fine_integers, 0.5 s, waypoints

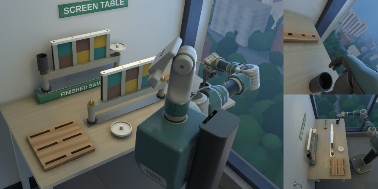R 294 -789 106, 1 -3 -100, 36 -93 3, 67, tips 15 6 124, 24 88 125, 6 88 125, -10 40 66, -22 39 60. Base. Camera -298 678 1073, 47 -67 -58, -78 -62 7
29419,-78899,10632,30602,5779,76,6709,1511,589,12412,2394,8767,12534,613,8828,12512,-1004,4047,6645,-2153,3878,5976,0,0,0

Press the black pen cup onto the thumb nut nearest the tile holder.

29365,-78856,7294,30600,5770,71,5495,1516,1285,12414,2391,8115,12533,611,8177,12514,-1008,4055,6649,-2161,3875,5943,0,-43,-2
